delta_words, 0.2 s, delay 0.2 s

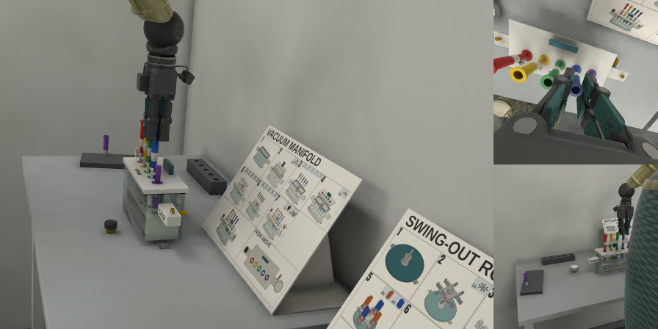R -172 330 1325, -1 100 0, 37 0 -93, 16. Camera 576, 3 28 96, 99 -10 0

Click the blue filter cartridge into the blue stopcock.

R right 0 tipaway 0 open 15
